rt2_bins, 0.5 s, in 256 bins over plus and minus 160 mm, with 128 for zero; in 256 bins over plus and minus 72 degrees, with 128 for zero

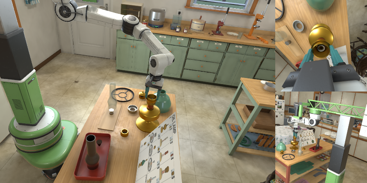R 875 -230 229, -1 0 -100, 97 -24 -1, 58. Base. Camera 782 -1097 840, 0 83 -56, 99 6 9

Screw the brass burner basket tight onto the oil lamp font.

0 128 128 122 128 128 128 126 128 128 128
